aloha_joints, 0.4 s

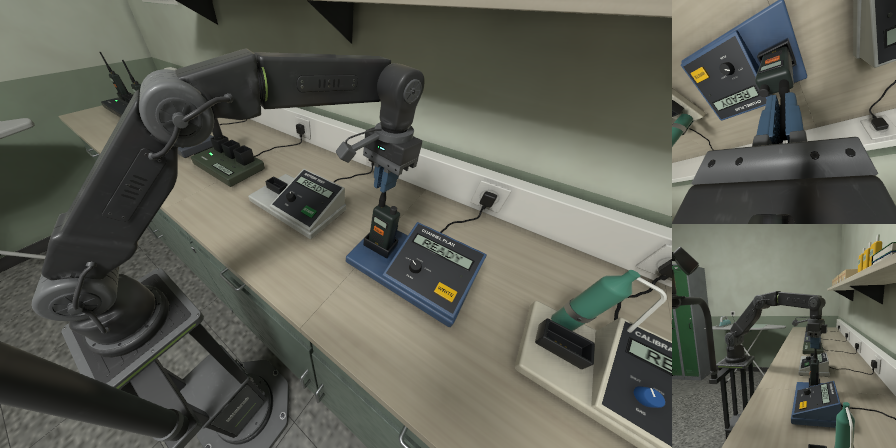R joints 23 41 55 0 84 170, 490 -256 225, 0 0 -100, 22 97 0, 8. Camera 84 -449 530, 56 45 -70, 63 -78 0
[0.394, 0.710, 0.967, 0.000, 1.466, 2.973, 0.09]

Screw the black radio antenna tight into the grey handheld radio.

[0.393, 0.708, 0.970, -0.001, 1.462, 2.977, 0.26]
